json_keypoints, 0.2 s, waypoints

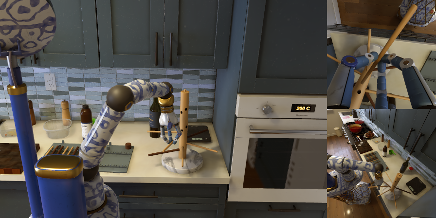R 323 -333 206, -6 -14 -99, 37 92 -15, 6, tips 0 -16 146, 5 5 145, -8 5 145. Base. Camera -969 -372 906, 92 5 -38, 7 -100 1
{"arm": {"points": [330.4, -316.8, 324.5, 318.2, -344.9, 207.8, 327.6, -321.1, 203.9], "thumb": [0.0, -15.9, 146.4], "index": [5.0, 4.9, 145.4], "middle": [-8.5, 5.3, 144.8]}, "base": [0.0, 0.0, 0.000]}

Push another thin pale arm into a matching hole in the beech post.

{"arm": {"points": [364.7, -323.7, 329.8, 353.8, -349.1, 212.6, 361.1, -330.7, 209.7], "thumb": [0.0, -11.5, 144.4], "index": [1.5, 0.6, 142.9], "middle": [-6.4, 3.8, 143.5]}, "base": [0.0, -0.1, 0.000]}
